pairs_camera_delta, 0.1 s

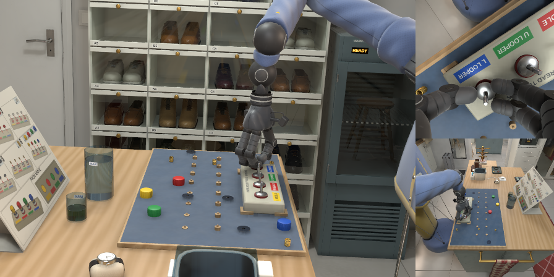R 141 74 1715, -3 96 29, -61 21 -76, 18, tips 0 -22 159, 15 17 160, -15 20 160. Camera 610, 4 -96 -29

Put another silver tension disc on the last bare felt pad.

position x=+1 y=+2 z=+0 grip=+1 thumb thumb_x=+0 thumb_y=-1 thumb_z=+0 index index_x=+0 index_y=+1 index_z=+0 middle middle_x=+0 middle_y=+1 middle_z=+0
